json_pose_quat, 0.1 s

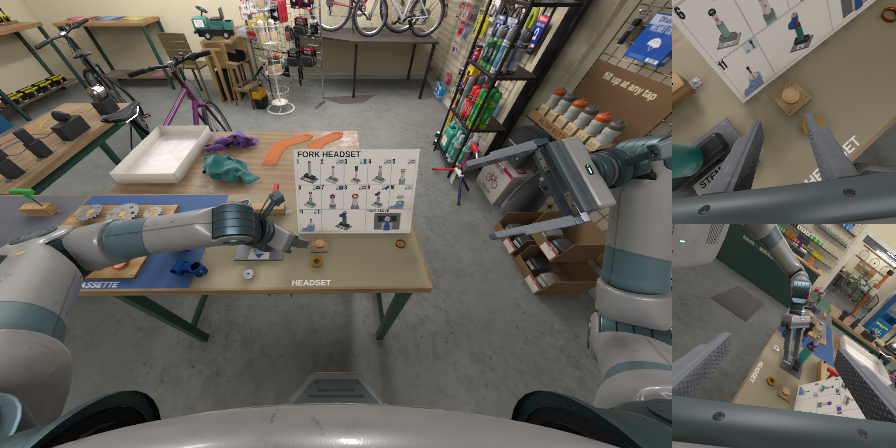R 431 -273 390, -9 96 -27, 89 20 40, 128. L 528 118 130, 46 -30 -83, -53 -85 0, 52. Base. Head 0 50. Camera 132 0 675, 64 0 -77, 0 -100 0
{"right": {"position": [0.431, -0.273, 0.390], "rotation": [0.349, -0.398, -0.690, -0.494], "gripper": 0.128}, "left": {"position": [0.528, 0.118, 0.130], "rotation": [0.081, 0.921, -0.264, 0.276], "gripper": 0.052}, "base": [0.000, 0.000, 0.000], "head": [0.000, 0.871]}

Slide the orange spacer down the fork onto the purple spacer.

{"right": {"position": [0.432, -0.274, 0.390]}, "left": {"position": [0.537, 0.053, 0.117], "rotation": [0.091, 0.910, -0.292, 0.281]}}
